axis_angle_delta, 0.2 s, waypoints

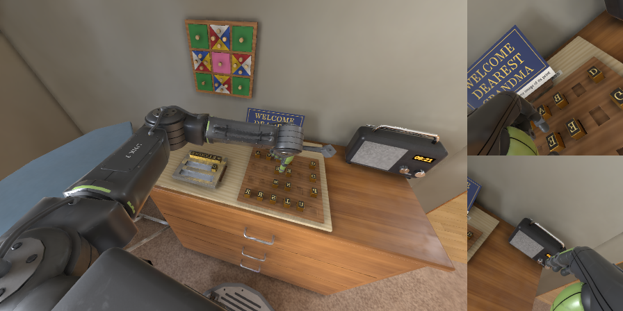R 436 -308 352, 0 0 -100, 100 0 0, 96, tips 15 -12 123, 21 106 124, 4 106 125, -13 107 122, -28 104 102. L 538 31 77, -1 0 -100, -99 -12 1, 16, tips 15 -25 124, 15 -69 125, 6 -44 74, -10 -40 66, -21 -39 59. Base. Head 24 45. Camera 98 30 531, 65 28 -71, 40 -92 0

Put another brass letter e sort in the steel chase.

right position: 0.0 0.0 0.0; rotation: -0.99 0.03 0.13 0.1
left position: 0.8 -2.5 -0.6; rotation: -0.55 -0.83 -0.08 0.4; gripper: 1.7; thumb: 0.0 0.0 0.0; index: 0.0 0.1 0.0; middle: 0.0 0.0 0.0; ring: 0.0 0.0 0.0; little: 0.1 0.0 0.0
base: 0.0 0.0 0.0
